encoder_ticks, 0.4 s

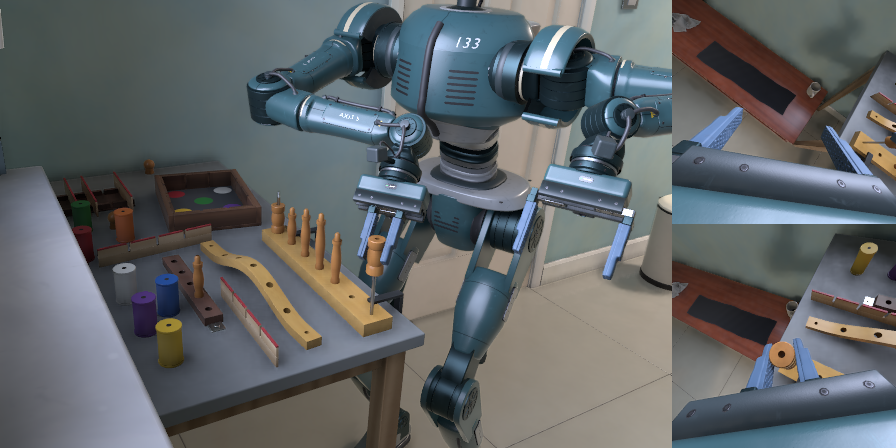R joints 77 0 -93 98 35 -84 -95, 466 126 138, 65 18 -74, 27 -96 0, 27. L joints 71 100 -74 135 60 -58 -129, 404 391 205, 63 6 -78, 9 -100 -1, 110. Torso joints 359. Base. Camera 1214 630 586, -72 -56 -41, -63 77 5
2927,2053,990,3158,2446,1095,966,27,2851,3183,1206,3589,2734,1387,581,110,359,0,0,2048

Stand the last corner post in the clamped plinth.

2886,2051,949,3131,2399,1133,984,0,2851,3183,1206,3589,2734,1387,581,110,359,0,0,2048
